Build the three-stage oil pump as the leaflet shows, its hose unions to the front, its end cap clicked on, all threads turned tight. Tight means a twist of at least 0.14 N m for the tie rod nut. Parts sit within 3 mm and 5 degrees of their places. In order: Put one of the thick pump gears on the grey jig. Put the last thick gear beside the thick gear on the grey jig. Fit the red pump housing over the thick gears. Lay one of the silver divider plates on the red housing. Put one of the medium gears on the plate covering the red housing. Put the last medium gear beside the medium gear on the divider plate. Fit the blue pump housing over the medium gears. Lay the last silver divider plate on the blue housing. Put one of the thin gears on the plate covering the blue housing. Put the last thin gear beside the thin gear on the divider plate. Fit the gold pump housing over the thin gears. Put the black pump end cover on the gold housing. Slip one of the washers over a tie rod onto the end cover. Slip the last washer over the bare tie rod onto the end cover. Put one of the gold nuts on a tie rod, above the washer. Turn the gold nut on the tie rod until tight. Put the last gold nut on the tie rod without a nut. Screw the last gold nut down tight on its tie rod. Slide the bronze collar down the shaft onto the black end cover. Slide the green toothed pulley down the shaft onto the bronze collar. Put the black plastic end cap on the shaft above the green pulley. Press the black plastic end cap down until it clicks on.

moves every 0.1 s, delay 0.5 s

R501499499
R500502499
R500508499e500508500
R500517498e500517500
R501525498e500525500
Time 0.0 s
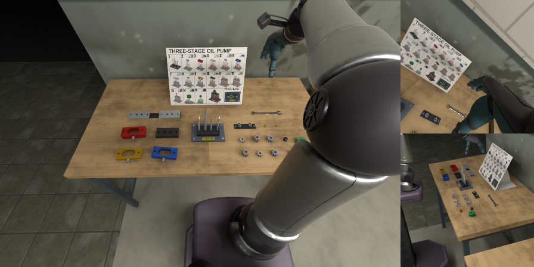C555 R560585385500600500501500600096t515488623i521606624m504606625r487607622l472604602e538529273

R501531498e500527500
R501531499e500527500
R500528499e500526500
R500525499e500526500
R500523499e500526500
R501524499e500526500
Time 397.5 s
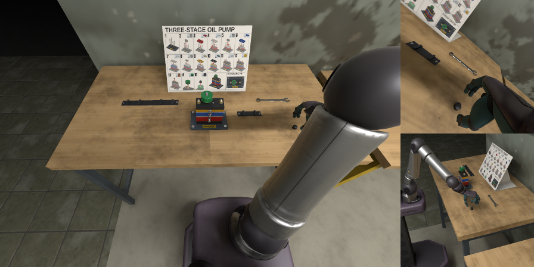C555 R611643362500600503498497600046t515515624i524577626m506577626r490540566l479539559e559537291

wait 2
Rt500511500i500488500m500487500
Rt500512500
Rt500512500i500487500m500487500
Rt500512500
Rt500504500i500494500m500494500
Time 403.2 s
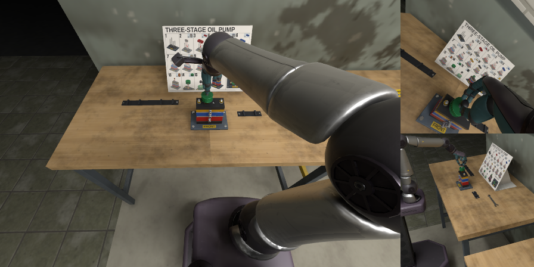C555 R510603372500600503498497600012t515532624i523559625m506559625r490542556l478542551e542530262

R500500499
R499501499
R499503499
R499504499
R500505500
R501505500
R501506499
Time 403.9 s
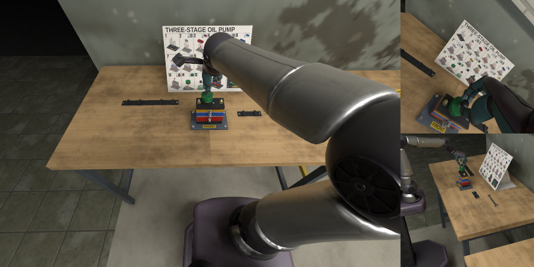C555 R510603372500600503498497600012t515532624i523559625m506559625r490542556l478542551e542530262

R501505499
hold
R501501499
hold
hold
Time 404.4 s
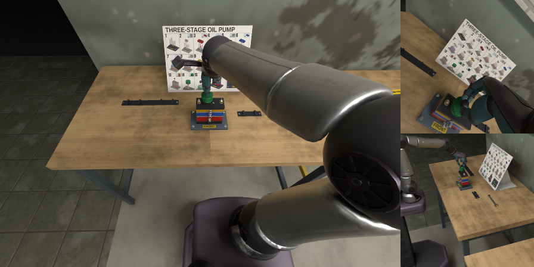C555 R510605373500600503498497600012t515532624i523559625m506559625r490542556l478542551e542530263

Rt500506499i500497499m500497499
Rt500499500i500499500m500499500
Rt500498500i500502500m500502500
Rt500496500i500505500m500504500
Rt500494500i500509500m500508500r500499502l500499501
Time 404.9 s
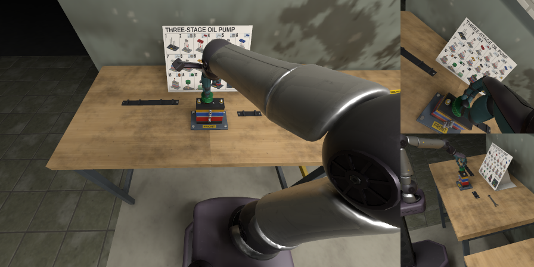C555 R510606372500600503498497600012t515532624i523559625m506559625r490542556l478542551e542530263

Rt500496500m500507500r500497503l501497503
Rt500499500i500504500m500504500r500499506l500499504
Rr500499504l500499503
Rm500499500r500500503l500501504
Rr500500502l501499504
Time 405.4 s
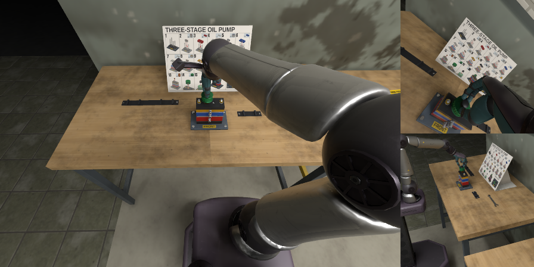C555 R510606372500600503498497600021t515527625i524563626m506564626r490542557l478542551e542530263

R501497499r500500502l501499504
R501492499r500500502
R501487499r500500502
R501483499r500500502
R501485499
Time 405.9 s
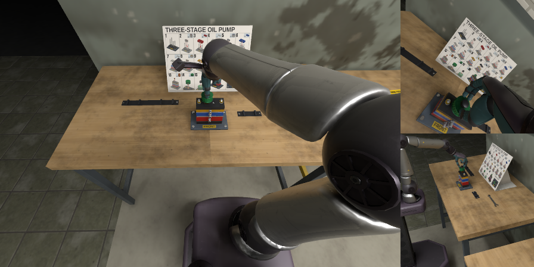C555 R510606372500600503498497600026t515526625i524567626m506567626r490540563l478540557e542530263

hold
hold
hold
hold
Rt515506500i501510501m501505501r500500501
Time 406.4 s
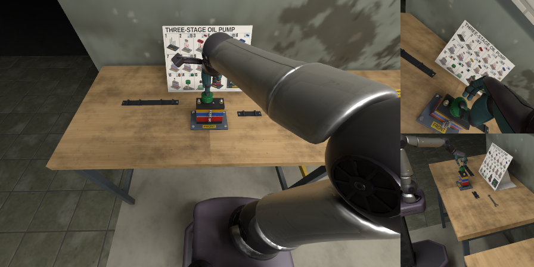C555 R510602372500600503498497600026t515526625i524567626m506567626r490540566l479539559e542530262

Rt539524492i502535498m501528504r499500516l500499504
Rt550543477i503560484m500560496r496526548l496508529
Rt536556462i502559475m498572480r491577547l488542544
Rt503558455i500537478r493598517l479576525
Rt491538469r496575488l484574497
Rt493516486i500506494m499510491l493539487
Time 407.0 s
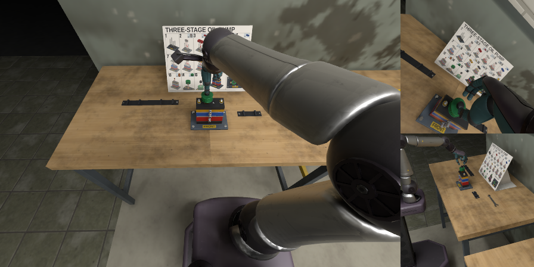C555 R510601372500600503498497600030t532532624i525580627m507575628r490539570l479538560e542530262

Rt498500500i497493507m499498502r500509492l499512491
Rt498485511i491463523m499461518r501481512l500496503
Rt487471514i491429527m500412506r504434514l507461514
Rt475460508i495423515m502406469r507406483l516428495
Rt467459496i499444501m503438450r506426450l516431468
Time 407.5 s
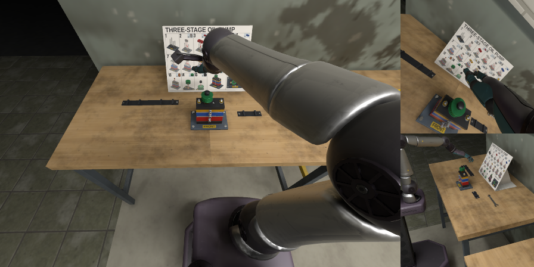C555 R510601372500600503498497600027t561601575i526639602m505648607r482638604l459616591e542530262

Rt475470492m502479462l506460460
Rt486484493l504490472
Rt494495496m500500496r500500493l504500490
R501499499501500500500t499498499l502501496
R501500499504501501500t498498499i500498500m500500499l501501498
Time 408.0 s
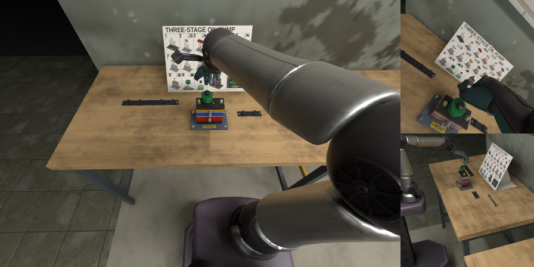C555 R510601372500600503498497600000t536562587i517557627m505547589r489545592l472548588e542530262

R502500497507501502500
R503501496511501503500
R503501495514500504500
R504503495516501505500
R503503494516501505500
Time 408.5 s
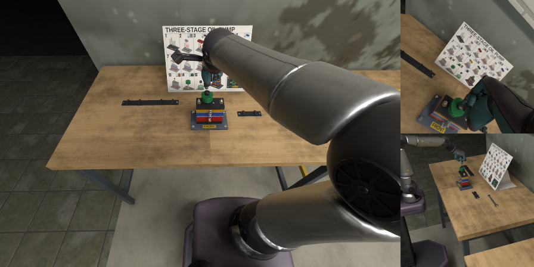C555 R510601372500600505499495600000t522544581i517548625m506544574r490540566l478539560e542530261

R503502495514501504500
R501502496511500503500
R501504497
R501506498
R501506499
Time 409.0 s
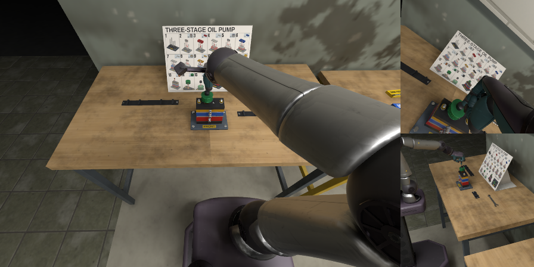C555 R511602372494597523501477597000t521544580i517547624m506544574r490540566l477539559e543531253

R501505500
R501503500
hold
Ri500502501
hold
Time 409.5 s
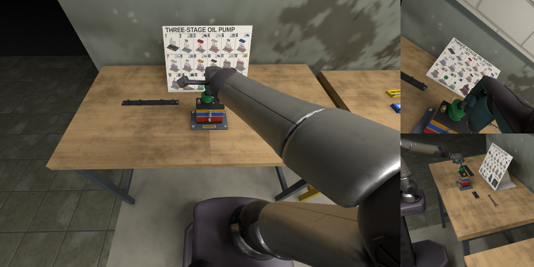C555 R511604371492594533502467595000t521544580i517547624m506544574r490540566l477539559e543531250

Ri500503501
hold
R501503500i499502501
R501506500
R501509500
R501511500
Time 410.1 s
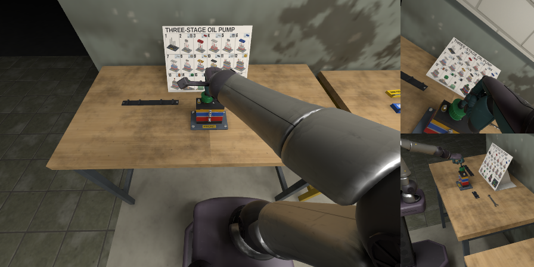C555 R511604371492594533502467594000t521544580i518547624m506544574r490540566l477539559e543531250

R501513500499500500500i499503501
R501513500
hold
hold
hold
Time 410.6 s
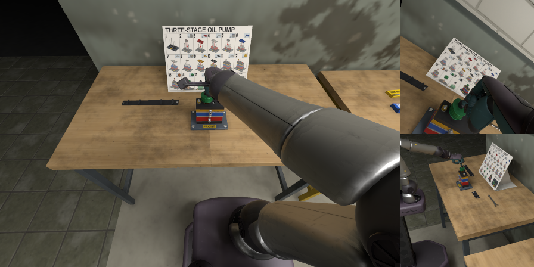C555 R511604371491594534502466594000t521544580i517547624m506544574r490540566l477539559e543531251

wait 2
Re504499508
Ri500501500
hold
Re505500509
Ri499503501
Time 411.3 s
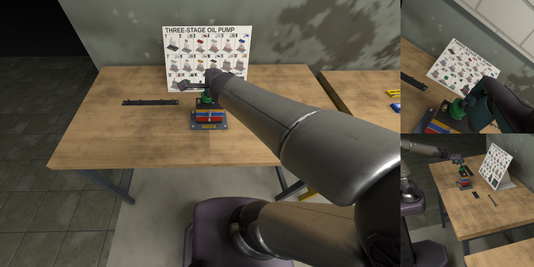C555 R510604371491593535502465594000t521544580i517548625m506544574r490540566l477539559e542531251

R501512501i499504501
R501508502i499503501
R501503502i500501500e504500504
R501498502i500499500
R502492501i500502501
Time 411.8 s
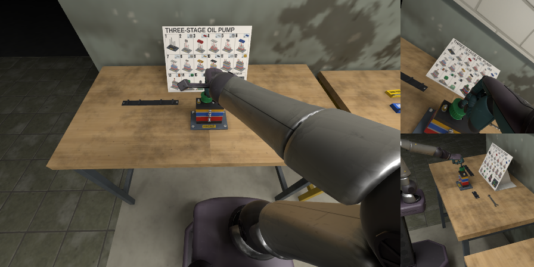C555 R510604371491593535502465594000t521544580i517549625m506544574r490540566l477539559e545531252

R504482499498500500500i500502501
R509475495497500499500i500498499
R521475486491500497500i500497499
R533480477485499496500
R540484471481499495500
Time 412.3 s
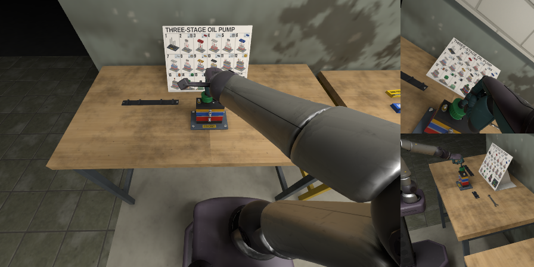C555 R511604371491594533501467594000t521544580i517549625m506544574r490540566l477539559e547531252

R541487469480498495500
R536489474482498495500
R529492480486499496500
R517495488
R508498494496500499500
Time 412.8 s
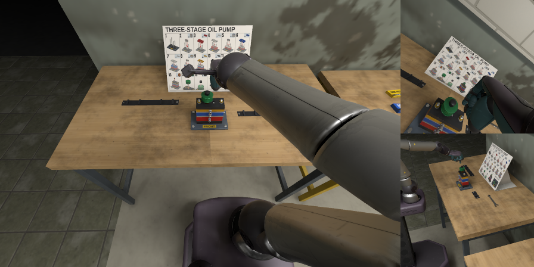C555 R519595366495597522501478598000t521544580i517548625m506544574r490540566l477539559e553532245

hold
hold
hold
hold
hold
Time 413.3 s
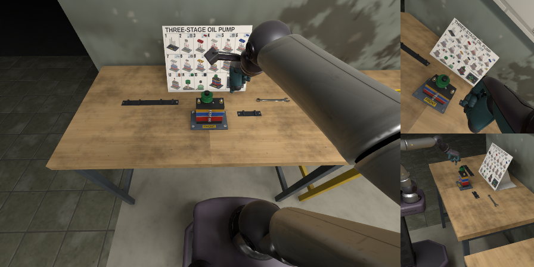C555 R531591356500600501498499600000t521544580i517548624m506544574r490540566l477539559e556534242

R500501500
hold
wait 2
Ri500501500
Rt500501508i499509502m500500504r500500501
Rt498492529i499528505m499501520r500498513l501498506
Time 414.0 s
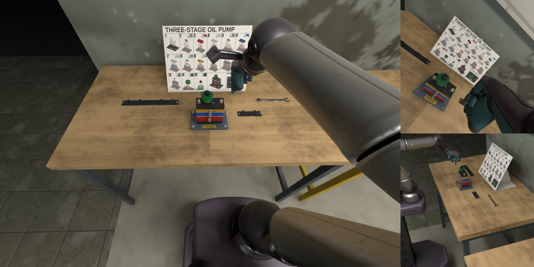C555 R531591356500600500498500600000t521544580i517548624m506544574r490540566l477539559e556533242

Rt496468543i500544503m498522542r499512541l501500526
Rt495449534i503541499m498555545r498542553l497525546
Rt497454515i505531495m499554529r498567539l493560538
Rt498471500i504518496m500537509r499550516l493560518
Rm500518500r500528500l498541496
Rr500510498l500516494
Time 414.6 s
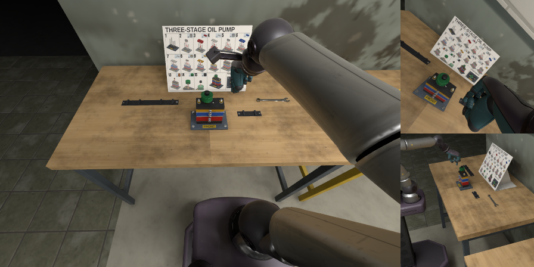C555 R531592356500600500498500600008t519537609i516574629m505546597r490538583l479536568e556533242

Rr500506499l501507496
hold
hold
Rl500500501
hold
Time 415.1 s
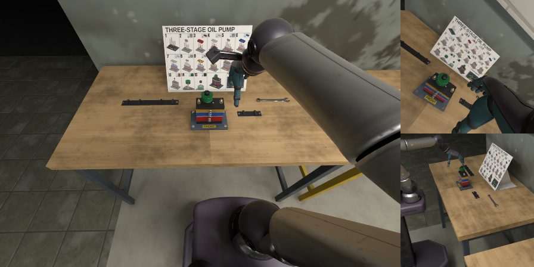C555 R531592356500600500498500600096t515488623i521605624m504605626r488605622l472603603e556533242

Rl500500501
hold
hold
hold
Rl500501500
hold
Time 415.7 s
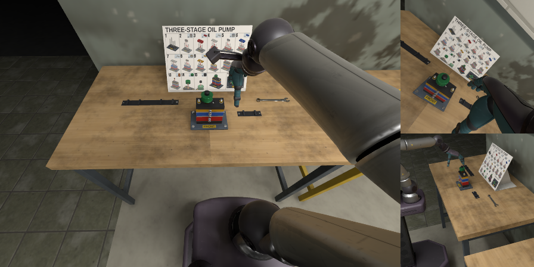C555 R531592356500600500498500600096t515488623i521606624m504606626r488607622l472603603e556533242

hold
hold
hold
hold
hold
hold
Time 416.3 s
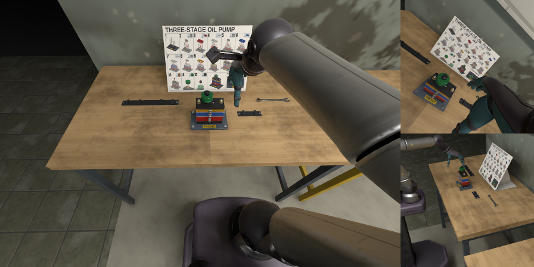C555 R531592356500600500498500600096t515488623i521606624m504606626r488607622l472605602e556533242

hold
hold
hold
hold
hold
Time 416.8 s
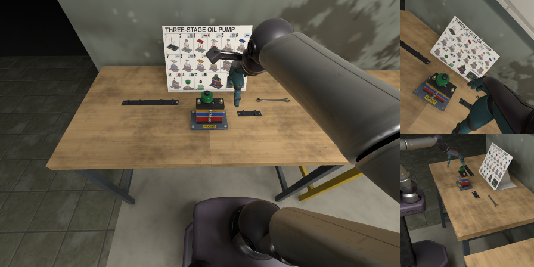C555 R531592356500600500498500600096t515488623i521606624m504606626r488607622l472605602e556533242

done
